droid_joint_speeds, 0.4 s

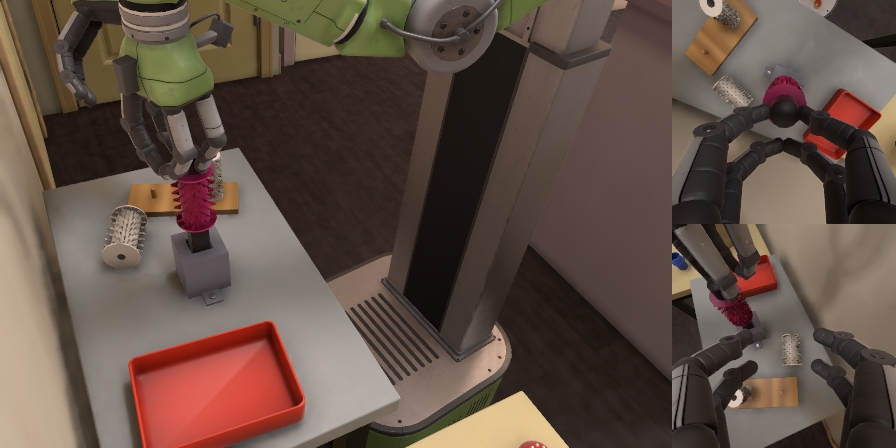R joints 3 -19 53 77 73 -110 68, 529 -70 221, 31 59 -74, 88 -47 0, 59, tips 18 -38 147, 18 37 146, -18 37 146, -18 -37 146. L joints -16 5 41 70 110 160 54, 515 71 205, 0 0 -100, -31 95 0, 23, tips 18 19 146, 18 -19 146, -18 -6 142, -18 6 142. Torso joints 802. Base. Camera 682 576 591, -46 -58 -67, -82 56 7

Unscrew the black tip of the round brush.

[0.00, 0.00, 0.00, 0.00, 0.00, 0.00, 0.00, 0.54, 0.000, 0.000, 0.000, 0.000, 0.000, 0.000, 0.000, 0.000, 0.000, 0.000, 0.000, 0.000, 0.04, -0.12, 0.01, 0.17, -0.21, 0.22, 2.01, 0.94, 0.000, 0.000, 0.000, 0.000, 0.000, 0.000, 0.000, 0.000, 0.000, 0.000, 0.000, 0.000, 0.000, 0.000, 0.000, 0.000]
